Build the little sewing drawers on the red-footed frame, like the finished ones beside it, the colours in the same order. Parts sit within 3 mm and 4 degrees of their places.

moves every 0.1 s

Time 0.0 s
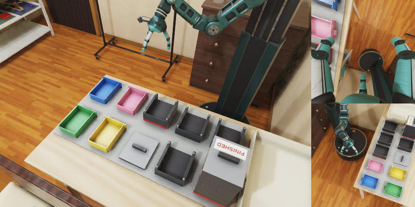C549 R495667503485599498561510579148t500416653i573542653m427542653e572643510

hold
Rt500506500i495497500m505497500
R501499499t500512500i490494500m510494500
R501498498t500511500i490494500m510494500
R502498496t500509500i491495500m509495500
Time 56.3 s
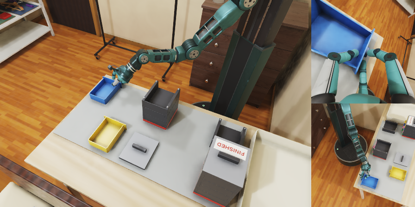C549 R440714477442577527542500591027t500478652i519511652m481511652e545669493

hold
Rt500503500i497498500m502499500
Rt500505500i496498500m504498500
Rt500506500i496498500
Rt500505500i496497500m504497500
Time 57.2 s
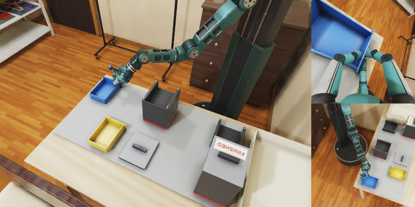C549 R441714477442577527542500591011t500488653i512507653m488507653e546669493

Rt500501500i495497500m505497500
Rt500505497i494497497m505497497
Rt500514492i484491489m516491489
Rt500523486i476486481m523486481
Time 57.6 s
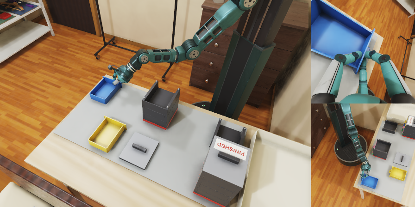C549 R441714477442577527542500591003t500488653i508504651m492504651e546669494

R500498500t500525484i476486481m523486481
R500492500i479487483m521487484
R501484500t500524485i479487483m520487484
R504472498i480487484m520487485
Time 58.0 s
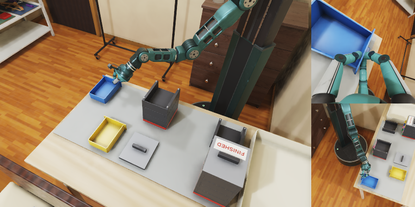C549 R441710477442577527542500591000t500489653i506503650m494503650e546669494

R510463495499501501500i477487482m523487482
R521458489
R532457483i477487481
R539458479499500500500
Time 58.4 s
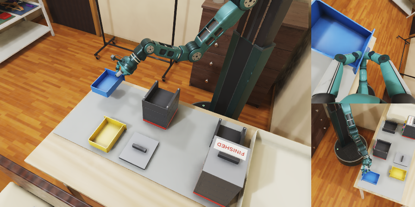C549 R449694473441576527543501590000t500489653i506503650m494503650e550672492

R544461476497500499500
R547462475496501498500
R548463475496501498500
R549466475496501499500
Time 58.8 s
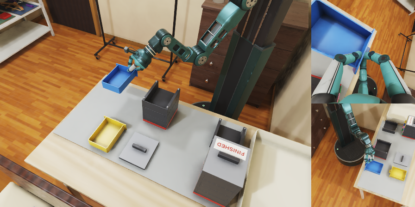C549 R466679464442578524543505590000t500489653i506503650m494503650e556674487

R551468474497501500500
R553472473500501502500
R555477472504501505500
R558484472506501506500
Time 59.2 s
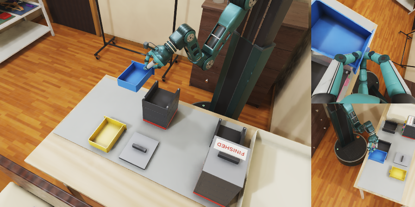C549 R488666454441577522544507590000t500489653i506503650m494503650e564676479

R559490473506500506500
R556496475505500506500
R550501479504501504500
R537506485503501502500
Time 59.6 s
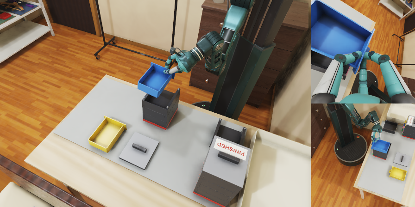C549 R514663443434569529544504590000t500489653i505503650m494503650e579679473

R523508490501500501500
R511507495
R504505498500500500500
R501503500
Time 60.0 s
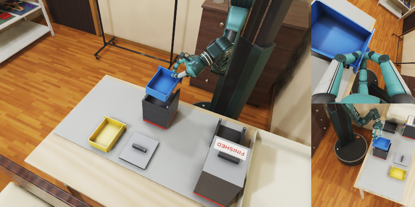C549 R521666440433568530544504590000t500489653i505503650m494503650e584681474

hold
hold
hold
R500508499500499502500
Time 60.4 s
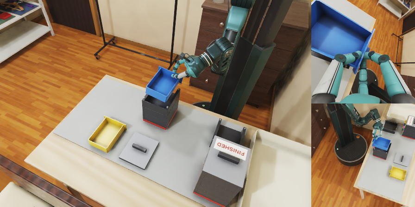C549 R521666440433568530544504590000t500489653i505503650m494503650e584681474

R500516499501498503500
R500516500
R500510500
R500508500
